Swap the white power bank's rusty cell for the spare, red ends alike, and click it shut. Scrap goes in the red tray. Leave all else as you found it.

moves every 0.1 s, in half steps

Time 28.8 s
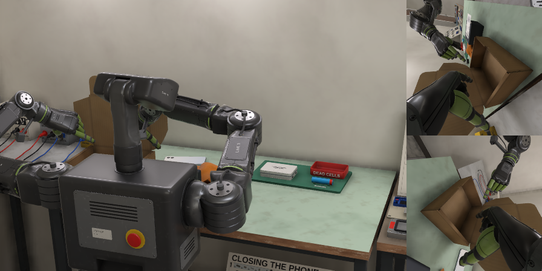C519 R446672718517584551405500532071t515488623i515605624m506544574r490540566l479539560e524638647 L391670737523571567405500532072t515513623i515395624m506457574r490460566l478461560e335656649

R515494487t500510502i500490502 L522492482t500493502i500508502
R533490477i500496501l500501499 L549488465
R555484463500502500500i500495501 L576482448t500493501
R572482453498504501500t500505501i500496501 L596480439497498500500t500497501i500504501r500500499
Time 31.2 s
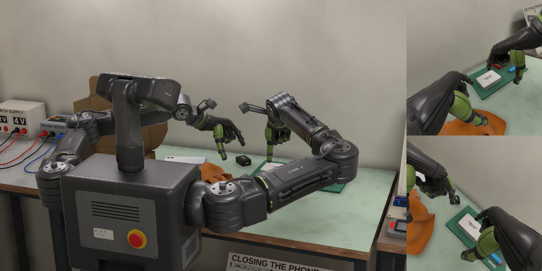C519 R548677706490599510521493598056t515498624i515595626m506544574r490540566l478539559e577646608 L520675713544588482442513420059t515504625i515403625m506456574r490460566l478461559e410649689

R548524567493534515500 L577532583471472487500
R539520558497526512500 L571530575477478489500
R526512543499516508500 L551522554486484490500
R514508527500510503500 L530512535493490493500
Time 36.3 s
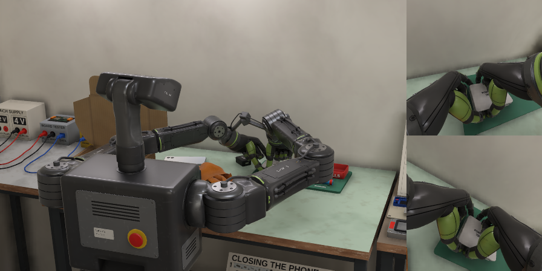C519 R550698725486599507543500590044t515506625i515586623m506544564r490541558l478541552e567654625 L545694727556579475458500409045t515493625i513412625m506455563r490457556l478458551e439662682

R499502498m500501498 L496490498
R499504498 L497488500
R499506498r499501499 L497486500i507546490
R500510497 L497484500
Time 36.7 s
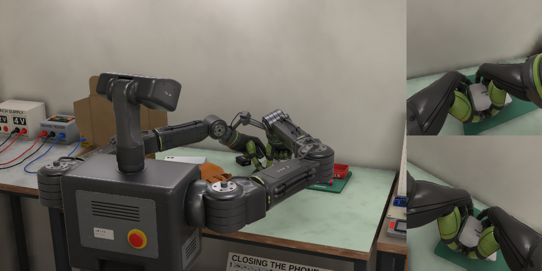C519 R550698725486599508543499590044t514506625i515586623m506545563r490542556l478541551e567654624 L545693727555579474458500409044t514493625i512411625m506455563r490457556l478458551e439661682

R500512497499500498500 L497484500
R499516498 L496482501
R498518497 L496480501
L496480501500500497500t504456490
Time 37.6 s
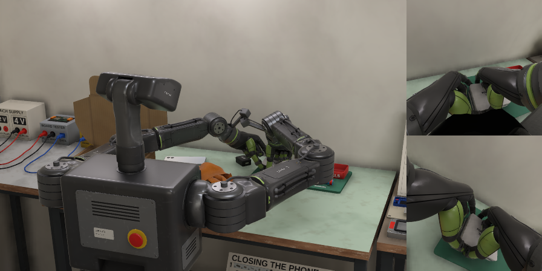C519 R550699725486599507543499590045t515505625i515586623m506545562r490542556l478542551e567655624 L545691727556579474458500409044t514493625i512411625m506455563r490457556l478458551e439661682

R498482497t500498500i500502503e496486505 Lt501466494i506536495
R498476497t499496500i500503503 L494498499t501468495i505534496
R499470498t499494500i500505502m500499502r500499502l500499501 L494492499499500496500t501469496i504532496
R500464497t500495500i500506501m500499506r500499504 L496482498496500491500t502471496i502531496
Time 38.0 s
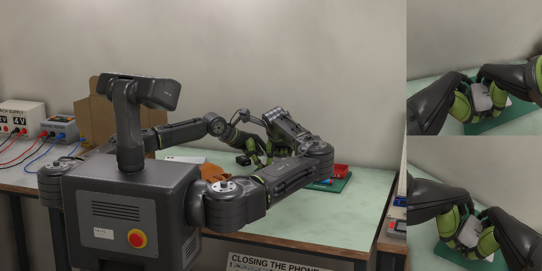C519 R551695724486599507543500590050t515502625i515589626m506545563r490542556l478541551e567652624 L545691727556579474458500409045t512493624i517411626m506455563r490457556l478458551e438661682

R504464495i500504500l501498505 L494476499492500486500t504472496i501530496
R508464494i500502500m500500506r500499506l501499504 L493470500493498483500t505472497i501529497
R513466491m500500506 L484468502494492485500i500528497
R515470490m500500505r500499505l500500502 L470470507496484491500t505472497
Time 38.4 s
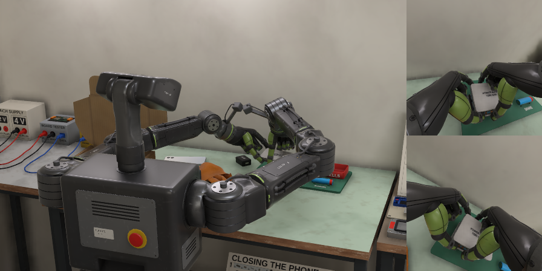C519 R552688724486599507543500590056t515498625i515595626m506544570r490541562l478539556e567649623 L544685727565571472460500409045t512494624i517412626m506455563r490457556l478458551e434661684

R510482493502498499500r500500502 L446476517499470498500
R504492495500494497500r500500502l500500502 L426484524499456506500i502526497e440464519
R504498495503484490500 L417486528499448508500e442460512
R505498494506472484500l501500502e511502487 L416484533500446510500
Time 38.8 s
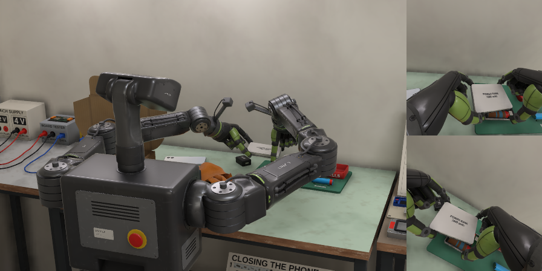C519 R555685722489599508538497593057t515498625i515598625m506544574r490540566l478539558e569649622 L530681733570571491489499401046t512495624i516413625m506455563r490457556l478458551e421655688

R503500493508458477500e514502482 L422482531500446510500
R499502496509448471500t500504500i500495500 L430480526500450510500
R498510497510444469500t501508496i500490492 L447488518499460508500
R490510500511440467500t501509494i500492495 L463492514500472507500
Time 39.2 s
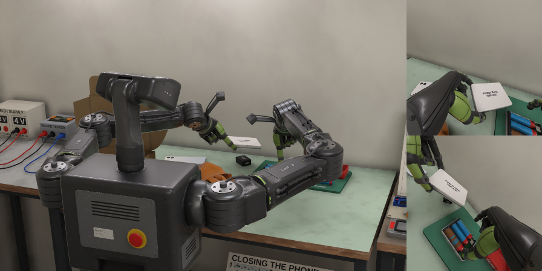C519 R556686722505599512501487599048t515502624i515589624m506544574r490540566l479539559e572651618 L516678740564575515524499403046t514495624i516413625m506455563r490457556l478458551e417649689

R490510500511440467500t500509500i500493501m500500499r500500499 L480496507
R488510501511440467500t499500500i500500498m500500501r501500500
R488508501513440466500t499501495i500499495m500500501r500500501
R490510500510440466500t500507496i500495499m500500499r500500499l500500499e500512497
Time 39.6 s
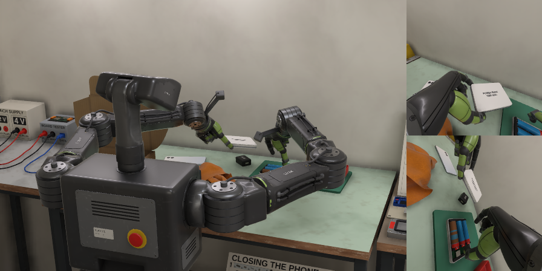C519 R555689723519595524460485590040t515508622i515584621m506543574r490540566l479539559e573655617 L513678741562576519529500404046t514495624i516413625m506455563r490457556l478458551e417648688

R492506499510440466500t500500496i500501498m501500500r499500500l500500501
R493504497511442467500t500498498m500500501
R493504497511446470500m500500501r500500501l500500501 Lt504471497i501524498
R496506498509452474500 L498498497500498500500
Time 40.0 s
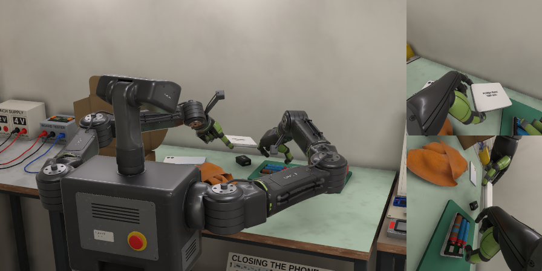C519 R554691723527586544420495560040t515509617i515584618m506544575r490540566l478539560e573658617 L513677741561577519529500404046t515495624i515413625m506455563r490457556l478458551e417649688

R494504499506466481500
R496502498505482489500 L497498500
R496498498501490494500
hold
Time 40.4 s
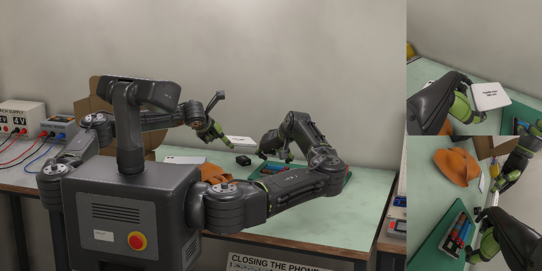C519 R553691724527582551411501545040t515509616i515585617m506544574r490540566l478539560e573660617 L513678741561577520530500405046t516495624i515413625m506455563r490457556l478458551e417649688

R497498500
R499498498502500499500
hold
hold
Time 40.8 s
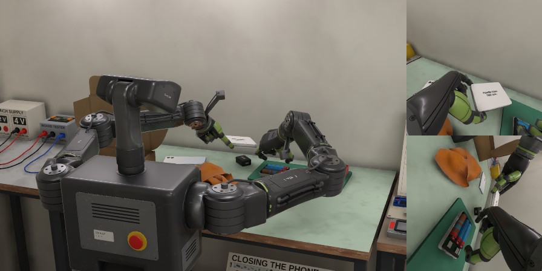C519 R553691724527582551410501544040t515509616i515585617m506544574r490540566l478539560e573660617 L513678741561577520530500405046t516495624i515413625m506455563r490457556l478458551e417649688

hold
R496500498
R495502493 Lt501471497i502525498
R493502490500498503500
R493502490
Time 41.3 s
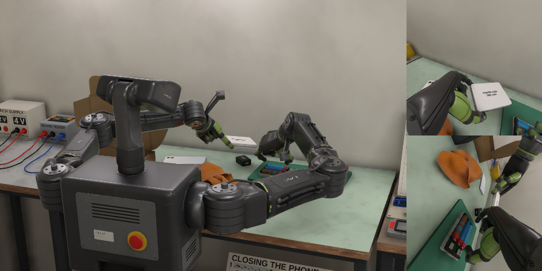C519 R552692722525582552410500543040t515509616i515585617m506544574r490540566l478539560e573660616 L513678741561577520530500405046t515495624i515413625m506455563r490457556l478458551e417649688

R493504490501500502500
R493504490501500502500
R493504490501498502500
R495502489501498502500
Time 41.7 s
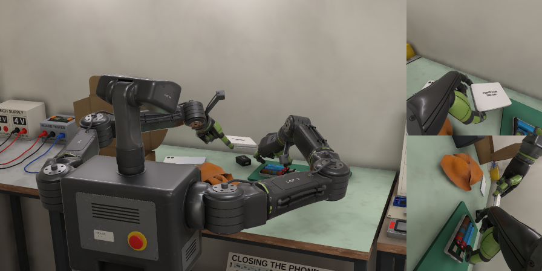C519 R551694721524582552410499543040t515509616i515585617m506544574r490540566l478539560e574661615 L513678741561577520530500405046t515495624i515412625m506455563r490457556l478458551e417649688

R495504489
R493504490501500502500
R493504490
R494504492501498504500
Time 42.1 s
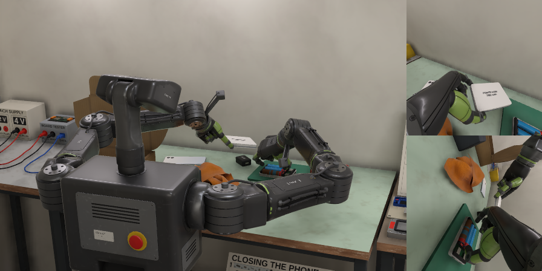C519 R550695719523582553410498543040t515509616i515585617m506544574r490540566l478539560e576663613 L513678741561577520530500405046t515495624i515412625m506455563r490457556l478458551e417649688

R497506495502496506500
R499508498
R499508498501498502500
R499508498
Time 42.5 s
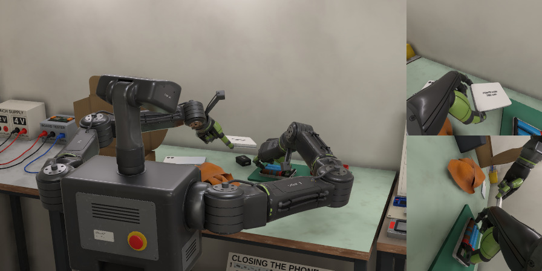C519 R550697718519582554409495541040t515509616i515585617m506544574r490540566l478539560e576665612 L513678741561577520530500405046t515495624i515412625m506455563r490457556l478458551e417649688

R499508498
R497510500
R497512500
R497496500
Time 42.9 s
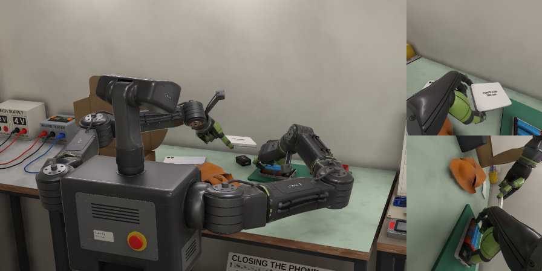C519 R550698718519581555409494541040t514509616i515585617m506544574r490540566l478539560e576666612 L513677741561577520530500405046t515495624i515412625m506455563r490457556l478458551e417649688

Lt501472497
hold
hold
hold
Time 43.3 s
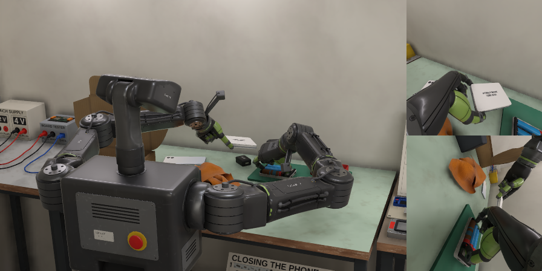C519 R550698719519582554409494541041t515508616i515585617m506544574r490540566l478539560e576665612 L513678741561577520530500405046t514495624i515412625m506455563r490457556l478458551e417649688

hold
R499502498t501501500
R499506498t501503496i501495492
Ri500496494
Rt501506499i501494500m500500499r500500499l501500499
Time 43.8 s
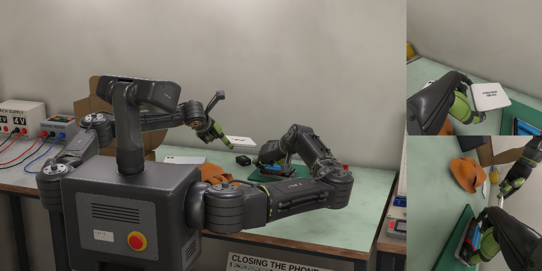C519 R550698718519582554409494541039t514510614i515584613m506544574r490540566l478539560e576666612 L513678741561577520530500405046t514495624i515412625m506455563r490457556l478458551e417649688

Rt501507501i500492503m500500497r500500497l501500498
Rt501509498i501490499l500500497
Rt501510497i501490497m500500497r500500497
Rt502511497m500500498r500501498l500500498
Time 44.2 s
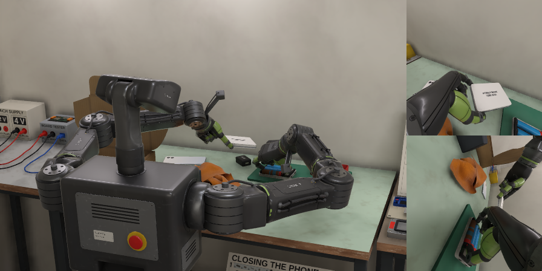C519 R550698718519582554409494540038t514510614i515584614m506544572r490540564l479539557e576666612 L513677741561577520530500405046t514495624i515412625m506455563r490457556l478458551e417649688

Rt502511497i502488497m500500498r500501498
Rt502512497i502487497m500500498l501501499
Ri502486497r500500499
Rt502513497i502485497m500500499r500500499l500500499
Rt502514497i502484497m500500499l500500499
Ri502483497r500501499
Rt502515496i502482496m500500499r500501499
Rt502516497i502481496m500500499r500501499l500500499
Rt502517496r500500499
Rt503518496i503480495m500500499r500500499
Rt503519496i503479495r500500499l500501499
Rm500501499
Rt502520495i503478494m500501499r500500499
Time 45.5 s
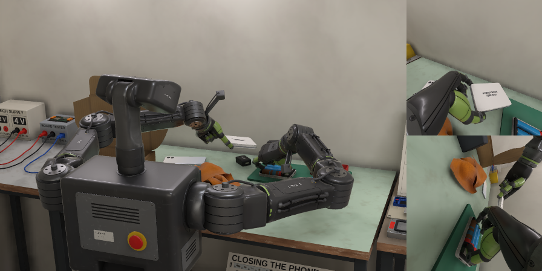C519 R550698718519582554409494540038t514511613i515585613m506545566r490542559l478541553e576666612 L513678741561577520530500405046t514495624i515412625m506455563r490457556l478458551e417649688

Rt503521495i504477494
Rt503522495i504476494m500500499r500501499l501500499
Rt503523494i504475493m500500499
Rm500500499r499501499
Rt503524493i504474492m500500499
Rt503525493i504473492m500500499r500500499
Rt503526493i504472491m500500499r500500499l500500499
hold
Rt503527492i504471490m500500499l500501499
Rr500501499
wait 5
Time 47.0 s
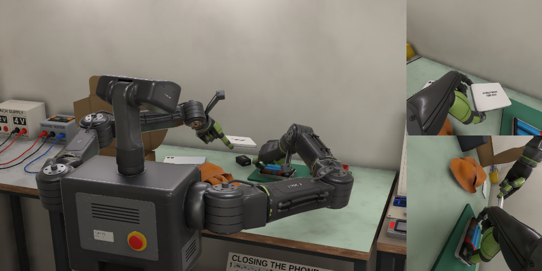C519 R551698718520582554409495541038t514512614i516585613m506545563r490543556l478542551e576666612 L513678741561577520530500405046t514495624i515412625m506455563r490457556l478458551e417649688

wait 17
R496506501
R497508500500500503500
R497510500503500508500
R499508498504498512500
R500508497505498514500i503471490
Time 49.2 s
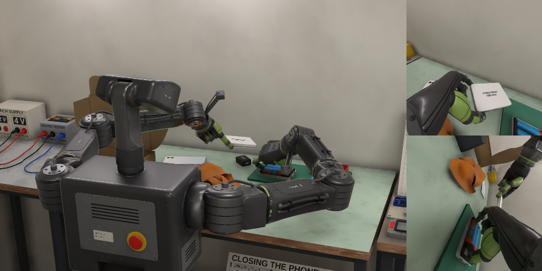C519 R551698718517581555409491541037t512512614i516585614m506545563r490543556l478542551e576667611 L513677741561577520530500405046t514495624i515412625m506455563r490457556l478458551e417649688

R502506499506498515500t506526492
R502506499506498515500
R502506499506500515500
R502508499506500515500
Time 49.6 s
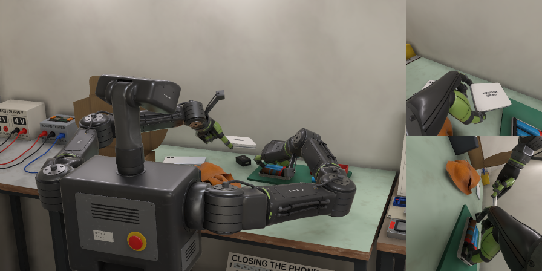C519 R551698718510580559410482540037t512513613i514585614m506545563r490543556l478542551e577670609 L513677741561577520530500405046t514495624i515412625m506455563r490457556l478458551e417649688

R503508498506500515500
R503508498506500515500
R504508499507500513500t505519495i503477494
R503506500504500509500t502507499i501492499
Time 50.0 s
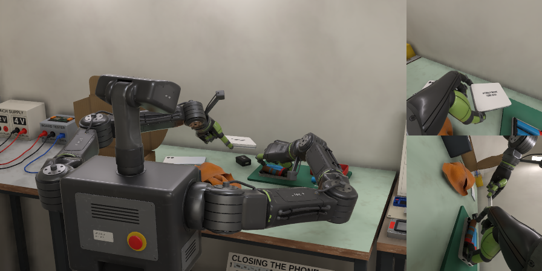C519 R551697718502578563412471538036t512513613i514586613m506545563r490543556l478542551e577674607 L513678741561577520530500405046t514495624i515412625m506455563r490457556l478458551e417649688

R502502499t500499502i500501502
R500498500t500496506i500503505
R498494501t500497506i500503505
R496492501498500497500
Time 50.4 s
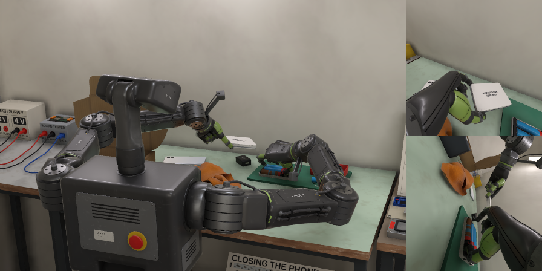C519 R551697718500577563413469539040t511511618i514589618m506545563r490543556l478542551e577674607 L513678741561577520530500405046t514495624i515412625m506455563r490457556l478458551e417649688

R493492500495502489500
R488490501493502483500t500499501
R486486500489502478500t500499500e497460517
R486488500487504475500
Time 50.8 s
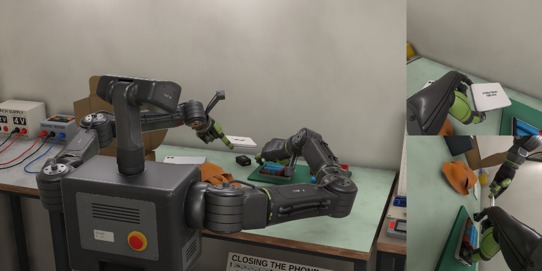C519 R550696718510580558411481541042t511510619i514590619m506545563r490543556l478542551e577668609 L513678741561577520530500405046t514495624i515412625m506455563r490457556l478458551e417649688

R488488501488504477500t503500497i501494496m500499511r500497510l501497509
R491492501492502481500t504501499i501493500l501497508
R496494501493502487500t504511499i502485499m500500506r500498505l500499505
R496496498497502492500t501501499i500497500m500500502r500500502l500500502
